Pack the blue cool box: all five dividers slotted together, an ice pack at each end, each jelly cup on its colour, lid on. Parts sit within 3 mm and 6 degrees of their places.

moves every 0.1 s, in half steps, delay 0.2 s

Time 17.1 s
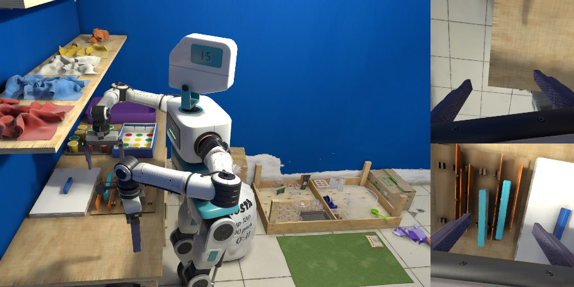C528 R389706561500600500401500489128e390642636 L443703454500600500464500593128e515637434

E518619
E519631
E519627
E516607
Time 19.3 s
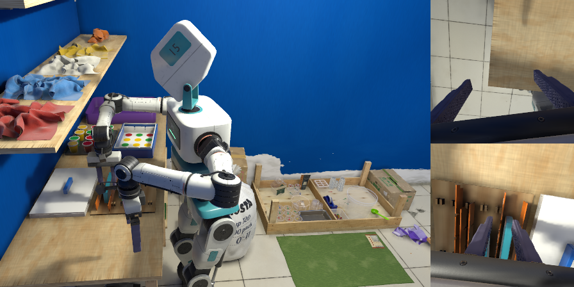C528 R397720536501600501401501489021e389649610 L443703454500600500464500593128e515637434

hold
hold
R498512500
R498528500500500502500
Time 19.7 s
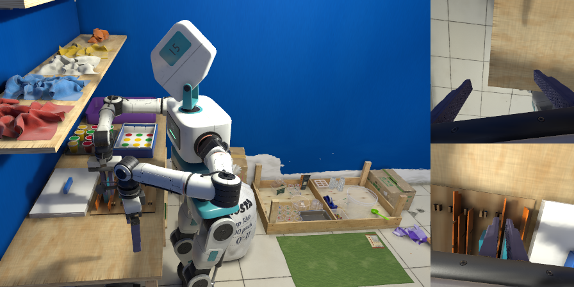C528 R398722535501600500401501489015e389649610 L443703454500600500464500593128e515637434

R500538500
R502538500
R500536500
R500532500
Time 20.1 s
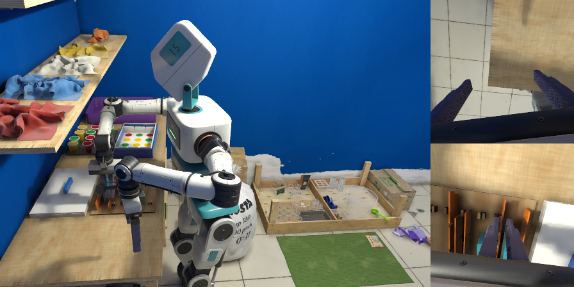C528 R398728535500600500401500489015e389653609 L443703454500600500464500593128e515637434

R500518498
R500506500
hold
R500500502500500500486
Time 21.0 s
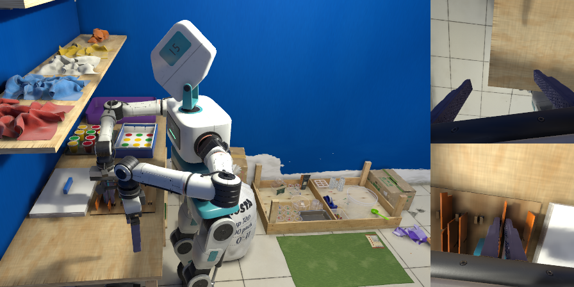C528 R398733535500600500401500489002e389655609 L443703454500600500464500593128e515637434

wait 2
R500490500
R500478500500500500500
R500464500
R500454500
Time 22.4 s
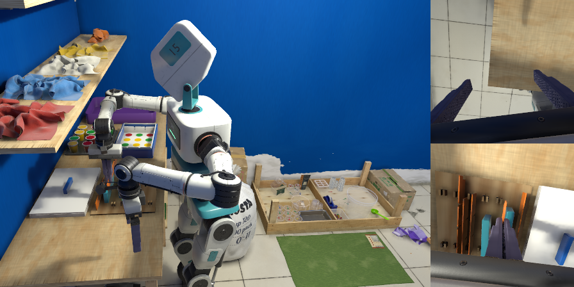C528 R395712550499600499401499489002e389644628 L443703454500600500464500593128e515637434

R480502611
R482500611502502498500
R481500609
R481500609
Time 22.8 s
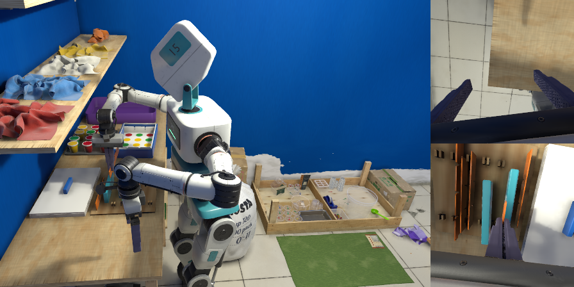C528 R391712574499600499401499490002e395646652 L443703454500600500464500593128e515637434

R482500611
R484500610e567502589
R490500611502502500500
R496500610
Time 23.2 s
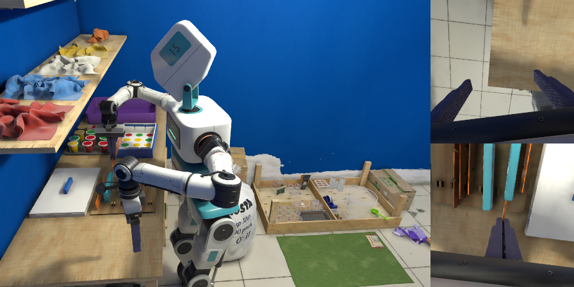C528 R387712598500600499400500490002e408648674 L443703454500600500464500593128e515637434

R500500611
R507500611
R516500609502502500500
R526500607
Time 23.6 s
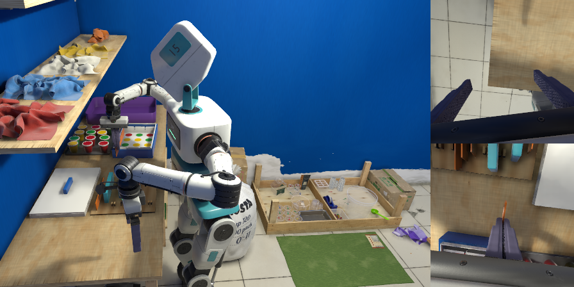C528 R387712623500600499400500491002e427651689 L443703454500600500464500593128e515637434

R540500604
R551500599
R556500596502502500500
R555504590
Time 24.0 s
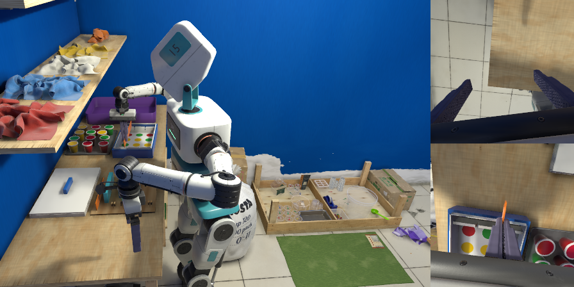C528 R394712646500600500400500492002e451655698 L443703454500600500464500593128e515637434

R542518566e580516502
R525530539
R510522518
R503508505
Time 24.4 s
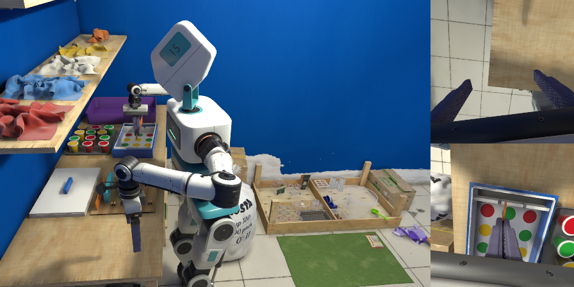C528 R404715662500600500400500493002e470658699 L443703454500600500464500593128e515637434

hold
hold
R500518502506502501500
R500536502511502502500
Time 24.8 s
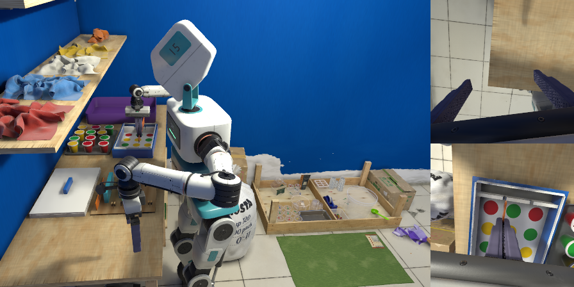C528 R405717664500600500400500493002e471658699 L443703454500600500464500593128e515637434

R500542502511500502500
R500542502506500501500
R500536502502500502500
R500528500e502506500
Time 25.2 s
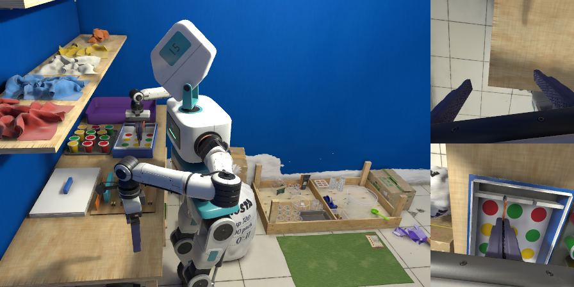C528 R405724664500600507400500493002e469656699 L443703454500600500464500593128e515637434

R501518494498500500500
R500508490496500501500
R499504494492500500500
R498506500489500498500
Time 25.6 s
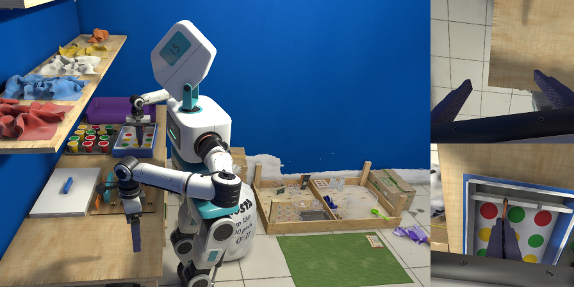C528 R405729664499600507400500493002e469657699 L443703454500600500464500593128e515637434

R498510502492500500500
R498512502496500501500
R498512502
R500512502
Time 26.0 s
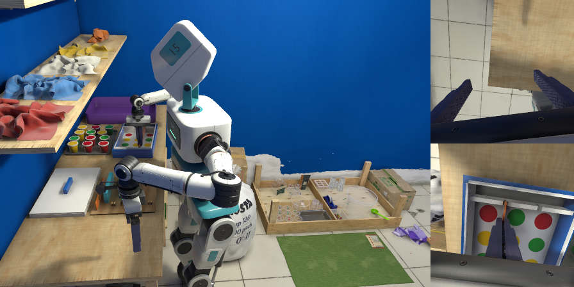C528 R405731663500600501400500493002e471657699 L443703454500600500464500593128e515637434

R500508500
hold
hold
hold
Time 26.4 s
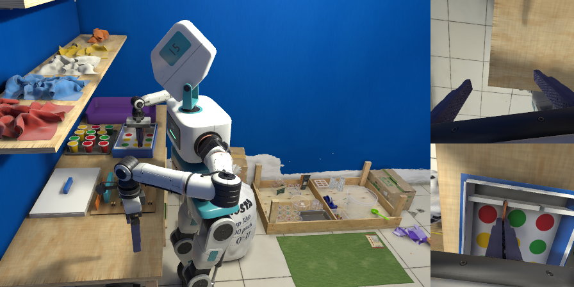C528 R405733664500600500400500493002e471657699 L443703454500600500464500593128e515637434

R500500500500500500512
hold
hold
hold
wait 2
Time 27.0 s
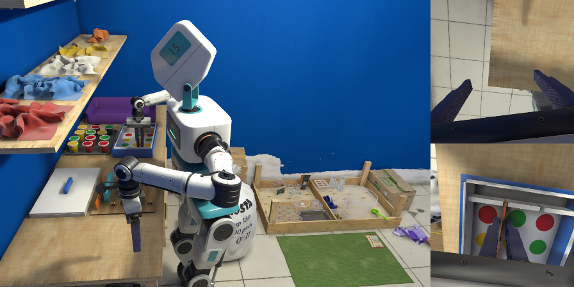C528 R405733664500600500400500493014e471657699 L443703454500600500464500593128e515637434

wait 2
R500488500
R500472500
R500456500
R497446497e498506500
R488448472
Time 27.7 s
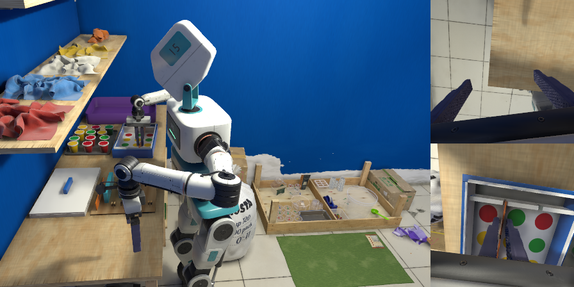C528 R405729664500600500400500493014e472656699 L443703454500600500464500593128e515637434

R473458445
R462476422
R457492409
R456500403
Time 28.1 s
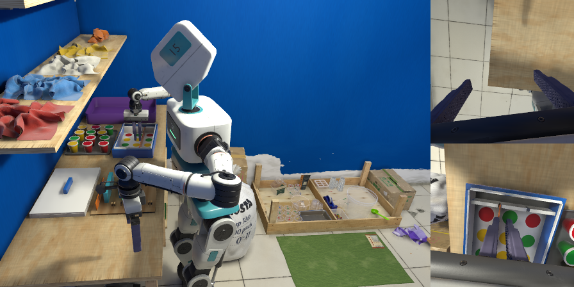C528 R401719655499600500400500493014e459656699 L443703454500600500464500593128e515637434

R460500402
R465500399498498500500
R473500397
R483500395
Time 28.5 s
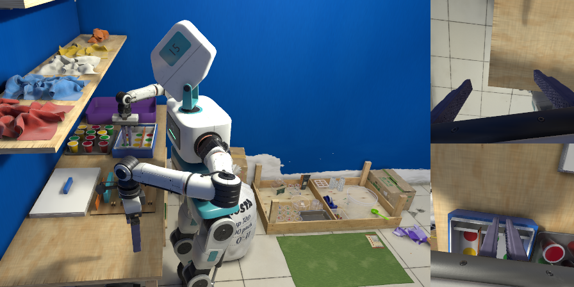C528 R392718634500600501400500493014e434653693 L443703454500600500464500593128e515637434

R490500394e410484436
R499500394e418482434
R509500395e424482427
R522500397498498500500
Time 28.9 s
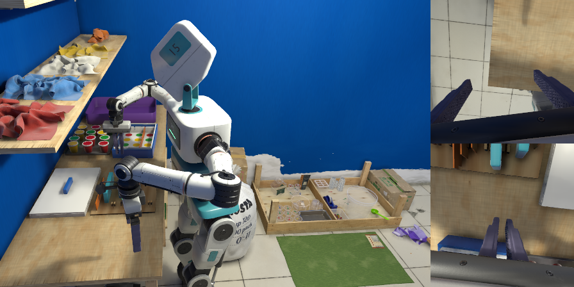C528 R389718611500600500400500492014e413649679 L443703454500600500464500593128e515637434

R528498397
R537500401
R544500404
R551500407
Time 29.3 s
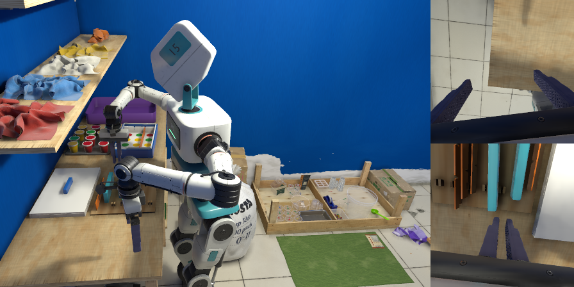C528 R393718589500600500400500492014e399647661 L443703454500600500464500593128e515637434

R555500408500498500500e463488400
R557500409
R558498411
R558500413
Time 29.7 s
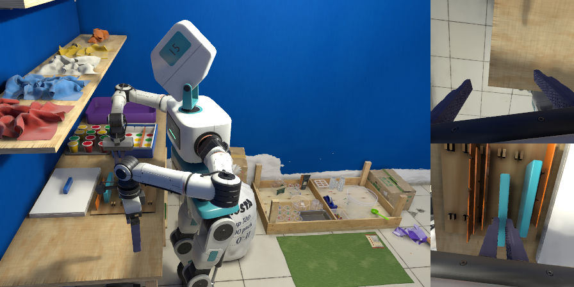C528 R405718568500600501400500491014e390645638 L443703454500600500464500593128e515637434

R558500413
R560500413498498498500
R557502415
R545512435
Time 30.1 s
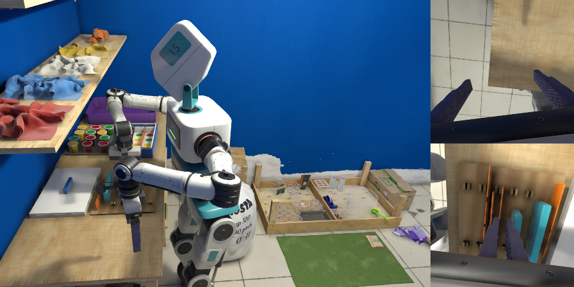C528 R417718549500600501400500491014e389645614 L443703454500600500464500593128e515637434

R529520457
R514516478
hold
hold
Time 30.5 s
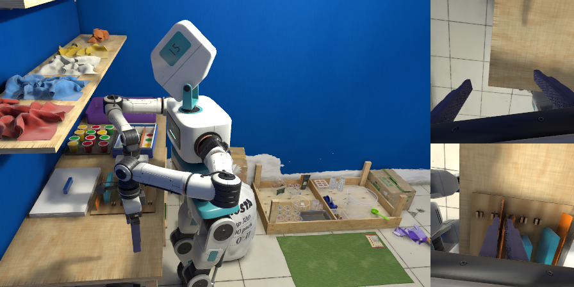C528 R426721536500600501401500490014e391647601 L443703454500600500464500593128e515637434

hold
R500512500
R500528500
R500538500
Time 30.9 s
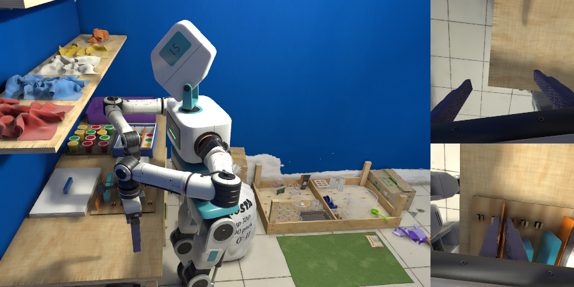C528 R426722535500600500401500490014e391648602 L443703454500600500464500593128e515637434

R500540500
R500538500
R500532500
R500518500
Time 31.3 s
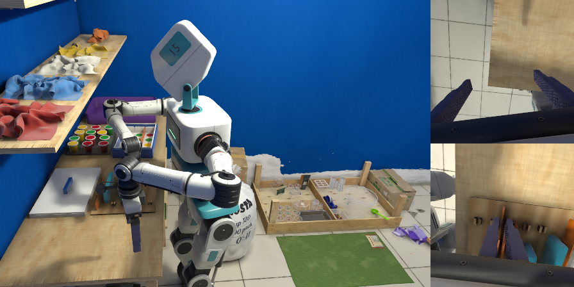C528 R426730535500600500401500490014e391653601 L443703454500600500464500593128e515637434

hold
hold
R500500500498500500486
hold
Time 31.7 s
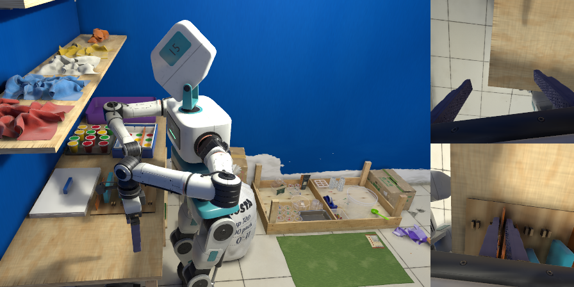C528 R426733535500600500401500490014e391654601 L443703454500600500464500593128e515637434

hold
hold
hold
hold
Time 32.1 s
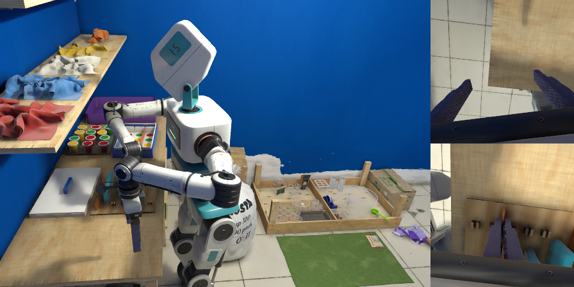C528 R426733535500600499401500490002e391654601 L443703454500600500464500593128e515637434

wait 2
R500486500
R500470500
R500452500e500464502
R498440502e501458504
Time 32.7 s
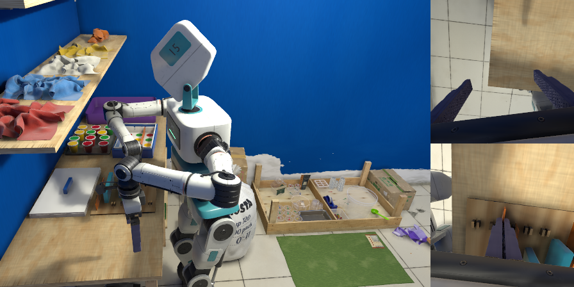C528 R426730535500600499401500490002e391652602 L443703454500600500464500593128e515637434

R489430515502500500500e497462521
R477430534
R462450558
R450472577
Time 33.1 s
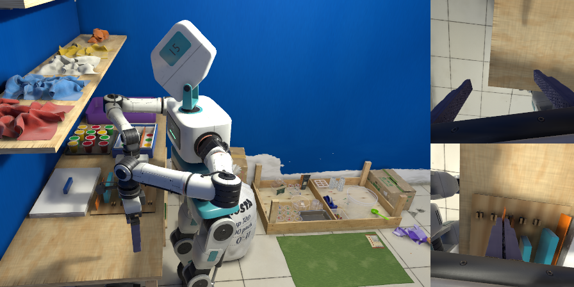C528 R424716539500600499401500490002e390644607 L443703454500600500464500593128e515637434

R443490585502502500500
R442498587
R442500587
R444500586
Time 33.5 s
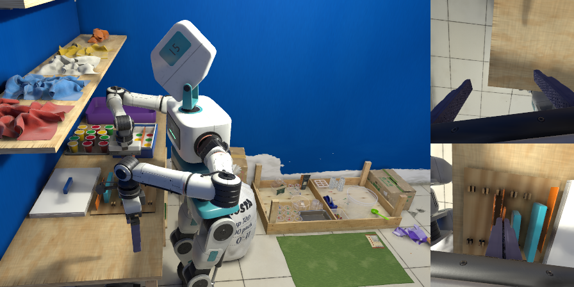C528 R412712557500600499400500491002e389643629 L443703454500600500464500593128e515637434

R446500588
R446500590e532502597
R451500593500502502500
R456500594
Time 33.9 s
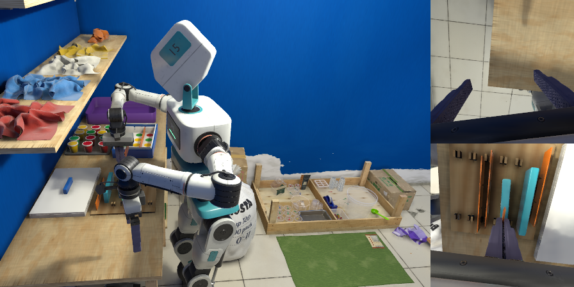C528 R400712576500600499400500491002e395645652 L443703454500600500464500593128e515637434

R460500597
R463500599
R469500599502502500500
R476500602
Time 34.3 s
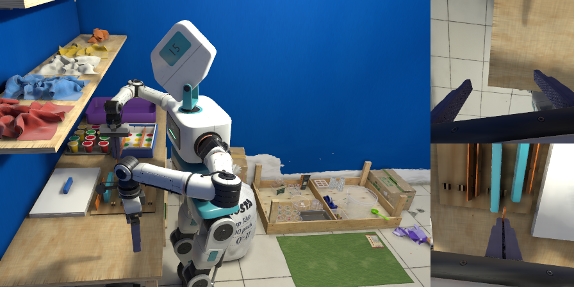C528 R391712598500600499400500491002e407648672 L443703454500600500464500593128e515637434

R482500602
R488500603
R497500603
R501500604
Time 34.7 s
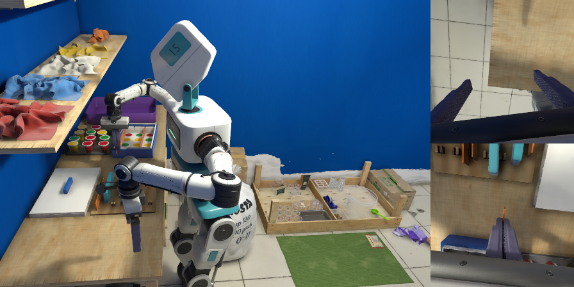C528 R387712620500600499400500492002e423651687 L443703454500600500464500593128e515637434

R505500603
R505500603502502500500
R507502603e577514524
R506506599e567518516
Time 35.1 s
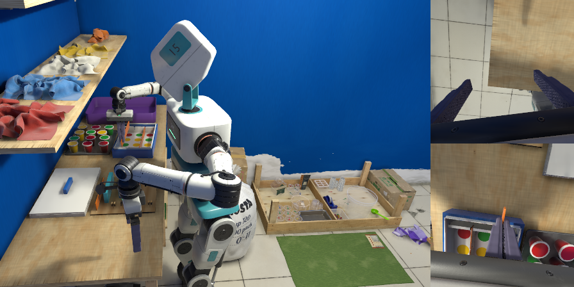C528 R388712643500600499400500493002e442653696 L443703454500600500464500593128e515637434

R504518573e550514511
R501528543e528502506
R502522516
R501508504
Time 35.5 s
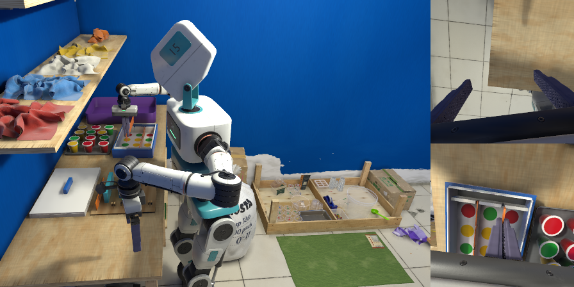C528 R389716659500600499400500493002e453655698 L443703454500600500464500593128e515637434

hold
hold
R498516498506500501500
R498534498511500502500
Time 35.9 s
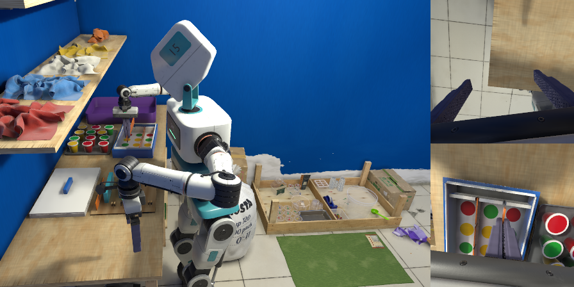C528 R389717660500600500400500493002e454655698 L443703454500600500464500593128e515637434

R498544500511500502500
R500542502
R500536500502500500500
R500530500
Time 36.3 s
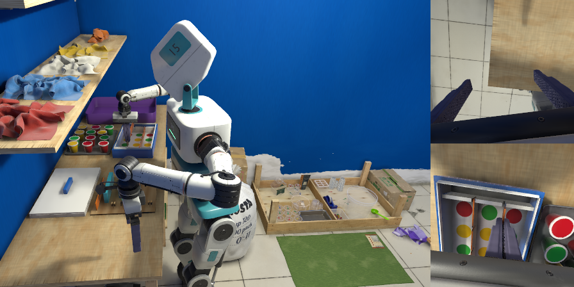C528 R389725660499600506400500493002e451654698 L443703454500600500464500593128e515637434

R501518496498500500500
R502506489496500501500
R501504494492500500500
R500506498489500498500
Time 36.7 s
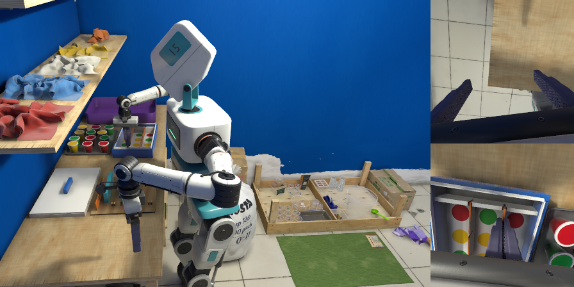C528 R389729659499600505400500493002e451654698 L443703454500600500464500593128e515637434

R500508500489500498500
R500510500
R500514500498500500500
R500514500
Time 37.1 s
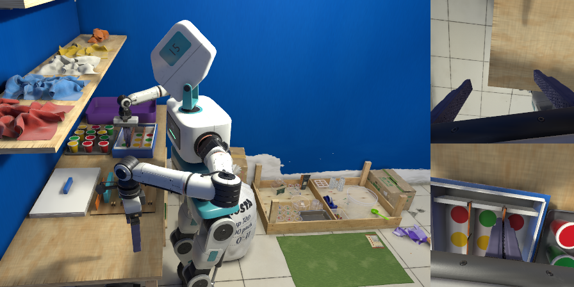C528 R389731659500600499400500493002e453654698 L443703454500600500464500593128e515637434

hold
hold
hold
R500500500500500500512
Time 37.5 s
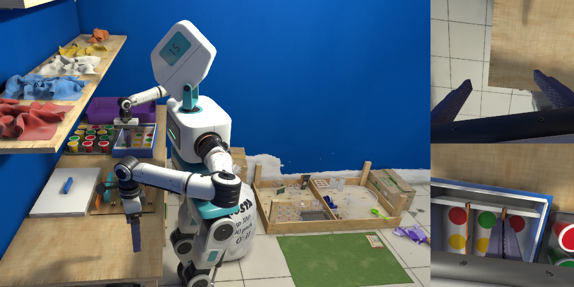C528 R389733659500600499400500493002e453654698 L443703454500600500464500593128e515637434

hold
hold
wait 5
R500486500
R500472500
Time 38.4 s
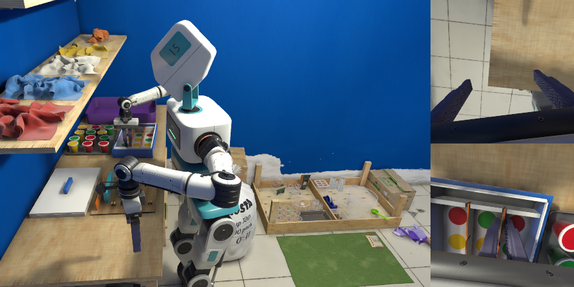C528 R389733659500600499400500493014e453654698 L443703454500600500464500593128e515637434

R500456500e506506501
R501444494e500506500
R499446467e481502496
R496458435e455496492
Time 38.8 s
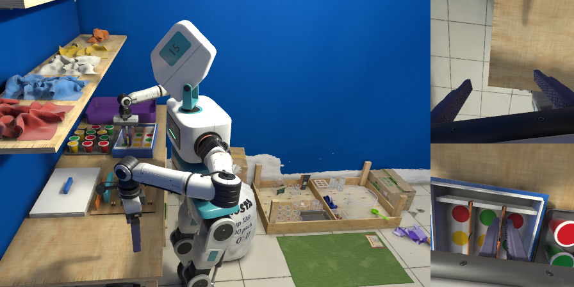C528 R389726659500600499400500493014e454655698 L443703454500600500464500593128e515637434

R494478409e433492484
R495494395500498500503
R493500389
R493500389
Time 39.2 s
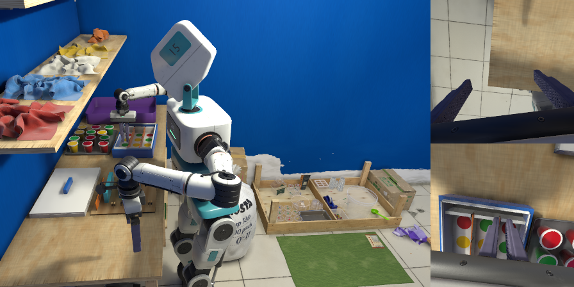C528 R388718644500600500400500493014e440653695 L443703454500600500464500593128e515637434

R493500389500498498500
R493500389500498500495e408482437
R493500389
R493498389498498500500
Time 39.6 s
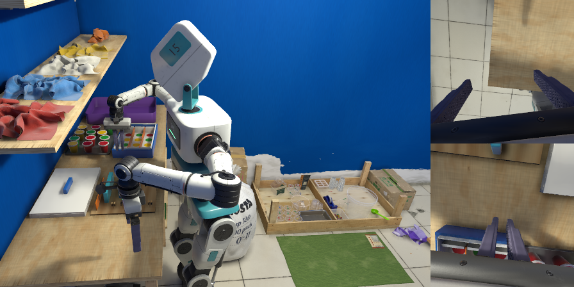C528 R387718619500600500400500491017e419651684 L443703454500600500464500593128e515637434

R495500388
R493500389498498500500
R493500389
R495500388e447492401
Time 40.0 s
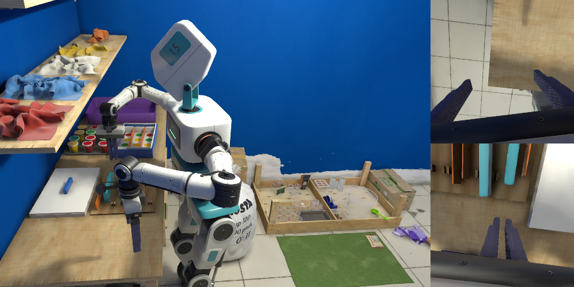C528 R385718595500600500400500490012e401648665 L443703454500600500464500593128e515637434

R493500389498498500500e456492395
R493500389e465494391
R493500389
R494500393498498502500
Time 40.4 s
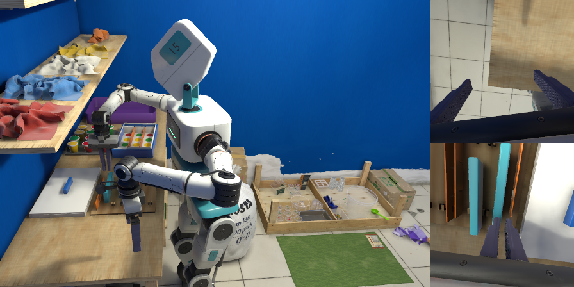C528 R384718570501600500401501489012e391647642 L443703454500600500464500593128e515637434

R495510415
R497520443
R498516474
R498506492
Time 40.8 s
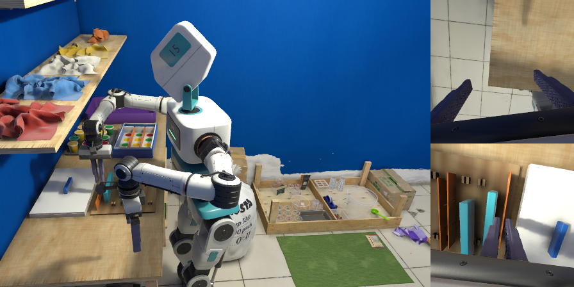C528 R383720550500600500401500489012e388648623 L443703454500600500464500593128e515638434

hold
hold
R500514502500498500500
R500530502
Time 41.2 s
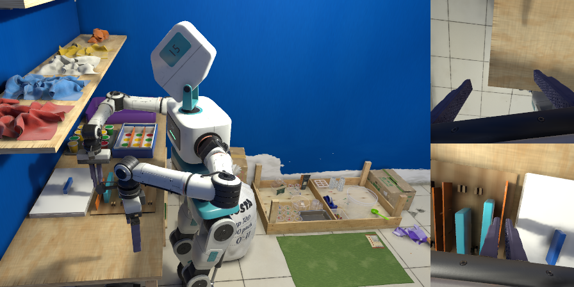C528 R382721548500600500401500489012e388649622 L443703454500600500464500593128e515638434

R500538502
R500540500
R500538500
R498532500
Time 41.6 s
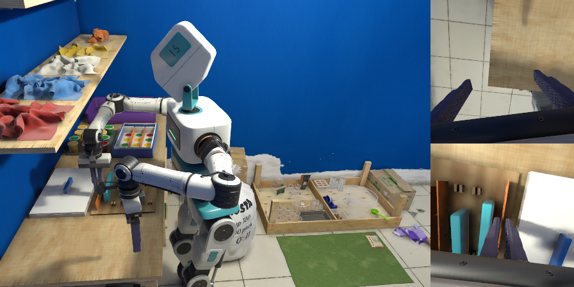C528 R382729548500600500401500488012e388652622 L443703454500600500464500593128e515638434

R500520500
hold
hold
R500498500500500498488
